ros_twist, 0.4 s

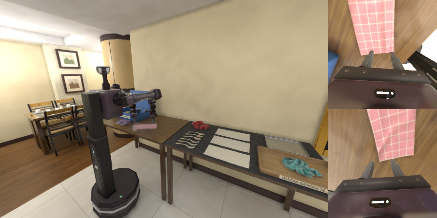R 506 -197 87, 7 3 -100, 88 47 8, 50. L 400 18 87, 3 -8 -100, -88 -48 1, 50. Base. Camera -634 -1132 656, 80 54 -26, 56 -83 -3

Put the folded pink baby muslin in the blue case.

right_twist: {linear: {x: -0.031, y: 0.022, z: -0.015}, angular: {x: 0.19, y: 0.27, z: -0.49}}
right_gripper: {position: 0.050}
left_twist: {linear: {x: 0.076, y: 0.007, z: -0.014}, angular: {x: -0.09, y: -0.05, z: -0.51}}
left_gripper: {position: 0.050}
cmd_vel: {linear: {x: 0.000, y: 0.000}, angular: {z: 0.000}}
